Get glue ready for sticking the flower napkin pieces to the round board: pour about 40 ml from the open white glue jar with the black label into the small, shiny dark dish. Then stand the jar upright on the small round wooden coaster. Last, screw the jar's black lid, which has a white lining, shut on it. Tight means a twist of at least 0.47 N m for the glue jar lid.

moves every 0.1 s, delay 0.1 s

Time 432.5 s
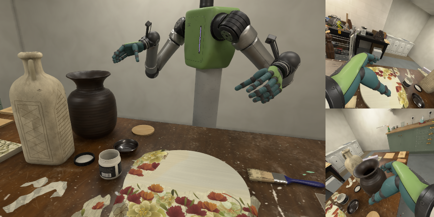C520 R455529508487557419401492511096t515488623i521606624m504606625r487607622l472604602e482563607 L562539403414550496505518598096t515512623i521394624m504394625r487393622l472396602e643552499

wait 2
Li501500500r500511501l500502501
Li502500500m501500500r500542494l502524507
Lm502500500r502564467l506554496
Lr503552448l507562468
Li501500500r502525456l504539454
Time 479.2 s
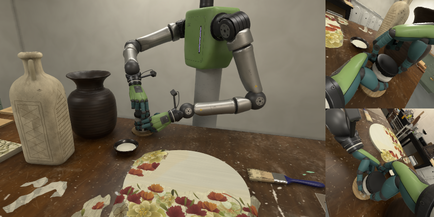C520 R476588474496600503540505408066t516500625i523582626m505580625r490543556l478542551e454522576 L475600475420539546550500587063t515493625i524415625m507414625r490458556l478458551e611573484

hold
hold
hold
R500502500t500530499
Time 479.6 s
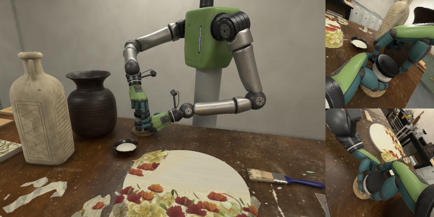C520 R476588474496600503540505408066t516500625i523582626m505580625r490543556l478542551e454522576 L475600475420539545550500587063t515493625i524415625m507414625r490458556l478458551e611573484

R500504500
R501505500
R501505500
R500507500
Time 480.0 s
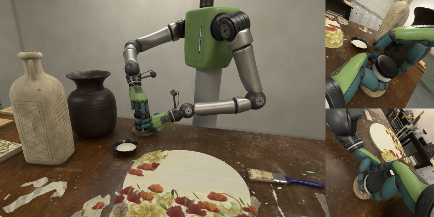C520 R476590474496600503540505408066t515500625i523581626m505580625r490543556l478542551e455522576 L475600475420539546549500587063t515493625i524415625m507414625r490458556l478458551e611573484

R500500500
hold
L500500500
R500499500
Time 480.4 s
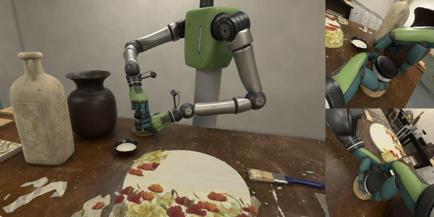C520 R476590474496600503540504408066t515500624i523581626m505580625r490543556l478542551e455523576 L475600475420538546549500587063t516493625i523415625m507414625r490458556l478458551e611573484

hold
hold
hold
hold
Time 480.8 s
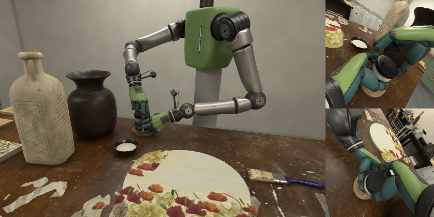C520 R476590474496600503540504408066t515500624i523581626m505580625r490543556l478542551e455522576 L476600475420539546549500587063t516493625i524415625m507414625r490458556l478458551e611573484

hold
hold
hold
hold
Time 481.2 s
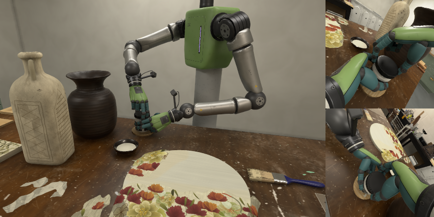C520 R476590474496600503540505408066t515500624i523581626m505580625r490543556l478542551e455522576 L476600475420539546549500587063t516492625i524415625m507414625r490458556l478458551e611573484

R499501500501517500500e505516507
R498502500501535500500e508525511
R497502501501544501500e509524508
R497501501500545501500e510521501
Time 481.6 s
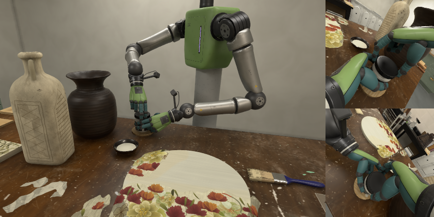C520 R476590474497600505516505401066t514500624i523581626m505580625r490543556l478542551e456528578 L476600475420539546550500587063t515492625i524415625m507414625r490458556l478458551e611573484

R497501502500547501500
R497501502501549501500
R497501502501550500500t504530499m500485497
R498501502501549500500e521517473
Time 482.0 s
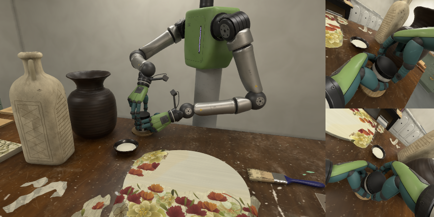C520 R475590475500600505450505414066t513500624i524581626m506580626r490543556l478542551e462538577 L475600475420539546550500587063t516493625i524416625m507414625r490458556l478458551e611573483

R499501502502549501500e523513469
R500501502502549500500e525511466
R501501503501549500500t505530499e517497464
R502501503501549500500e508480461
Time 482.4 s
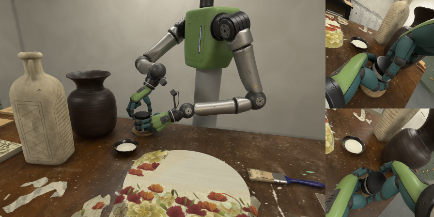C520 R474590476504600503405505470066t513500624i524581626m506580626r490543556l478542551e472545565 L475600475420539546550500587063t516493625i524415625m507414625r490458556l478458551e611573483

R502501502502549500500e505472460
R502501501502549499500e507472462
R501501500501536499500e507479473
R501500500501517499500e503489487
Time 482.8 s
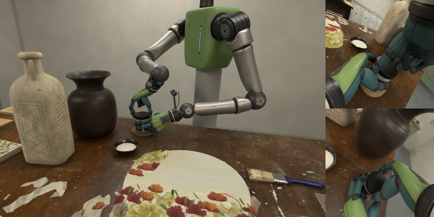C520 R475590477505600500409505540066t514500624i524581626m506580626r490543556l478542551e475536550 L476600475420539546550500587063t516493625i524415625m507414625r490458556l478458551e611573483

hold
R500501499500501499500
hold
hold
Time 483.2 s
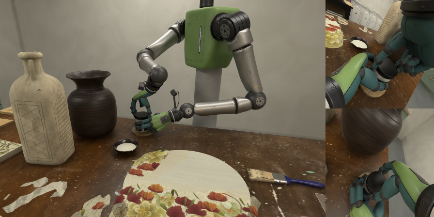C520 R475590477505600500416504554066t514500624i524581626m506580626r490543556l478542551e475533547 L476600475420539546550500587063t516492625i524415625m507414625r490458556l478458551e611573483

hold
hold
Lm499517498r500499500
hold
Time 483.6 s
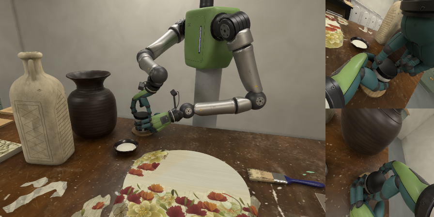C520 R475590477505600500416504554066t514500624i524581626m506580626r490543556l478542551e475533546 L476600475420539546550500587063t516492625i524415625m507414625r490458556l478458551e611573483

hold
Rt504526499i499486498m500487497
Rt502511501i499494500m500495499
Rt500499500i500501500m500501500
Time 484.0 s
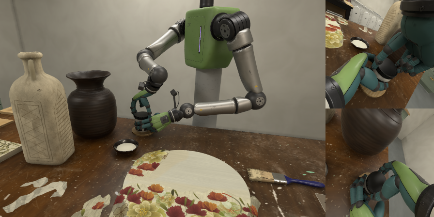C520 R475590477505600500416505554066t514500624i524581626m506580626r490543556l478542551e475533546 L476600475420539546550500587063t516492625i524415625m506414626r490457556l478458551e611573483

Rt500499500
Rt500499500i500502500m500502500
Rt501499500i500502500m500502500
Rt501496500i500505500m500505500
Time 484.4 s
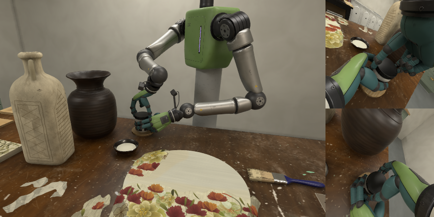C520 R475590477505600500416505554071t514497624i523583626m505582626r490543556l478542551e475533546 L476600475420539546550500587063t516492625i524415625m506414626r490457556l478458551e611573484

R500500500t501492499i500514499m500515499r500499502l500499501
Rt501494500i500512500r500498506l501498505
Rt500498501m501510500r500498505l500498504
R500500500500498500500t500503501m501503500r500497505l501498506
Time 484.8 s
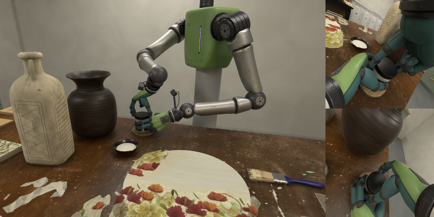C520 R475590477506600500416505554090t515490624i524595625m505595625r490542558l478541552e476533546 L476600475420539545549500587063t515492625i524415625m506414626r490457556l478458551e611573484

R500498498500482501500t500505501r500498503
R499496497499462502500t500505501r500499503l501500504
R500496498499451502500t500503500l500500502e475494528
R502497498499449501500r500500502e478503535
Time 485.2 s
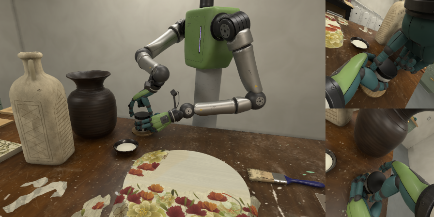C520 R475590476504600501404504528088t515495625i524597626m506598625r490539563l479539558e471531550 L476600475420539545550500587063t515492625i524415625m506414626r490457556l478458551e611573484

R502498498498447501500r500501501l500500501
R502499499497448501500r500501501
R501500500498448501500r500501501
R501501500499448500500e477477533
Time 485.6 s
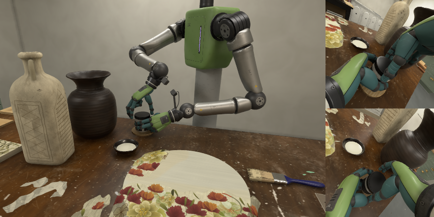C520 R476589475501600501412501453087t515496625i524597626m506598625r490540565l478539560e461529565 L476600475420539545550500587063t515492625i524415625m506414626r490457556l478458551e611573484

R500502500499448499500e480472527
R500503500499449498500e484470518
R499502500499465499500 Lt501468494
R499500499499486499500
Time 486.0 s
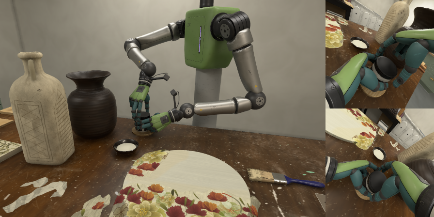C520 R476590476499600501470501405087t515496625i523598625m506598625r490540566l478539560e453518576 L476600475420539545549500587063t515492625i524415625m506414626r490457556l478458551e611573484

Ri502498500
Ri503498500
Ri503497500
Rt500501500i502496501m500498500
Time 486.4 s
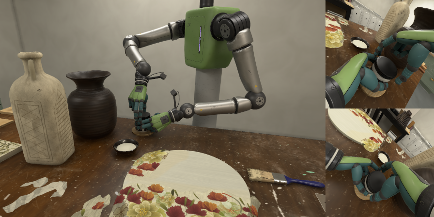C520 R476590476500600500482500402087t515496625i522599625m506598625r490540566l478539560e452515577 L476600475420539545549500587063t515492624i524415625m506414626r490457556l478458551e611573484

Rt500504500i501493501m500495500
Rt500504500m500495500
Rt500504500m500495500
Rt500504500i501494500m500495500
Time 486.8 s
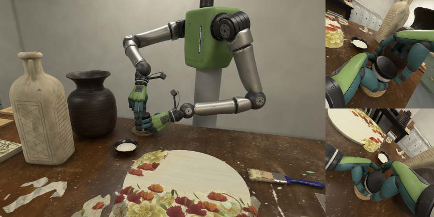C520 R476589475500600500482500402082t515499625i523598625m506594625r490540566l478539560e452515577 L476600475420539545549500587063t515492624i524415625m506414626r490457556l478458551e611573485

Rt500504500i501493500m500495500
Rt500499500m500495500
Ri501491501m500495500
Ri500490501m500495500
